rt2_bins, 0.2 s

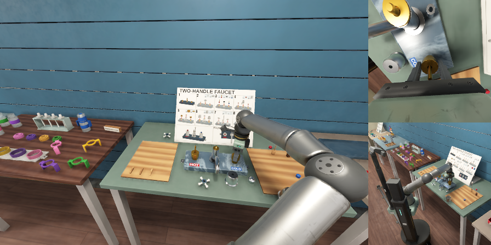R 288 -474 71, 1 0 -100, 47 -88 1, 42. Base. Camera 4 94 594, 68 -54 -49, -62 -79 0

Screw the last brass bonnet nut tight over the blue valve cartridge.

0 128 129 128 127 129 44 181 128 128 128
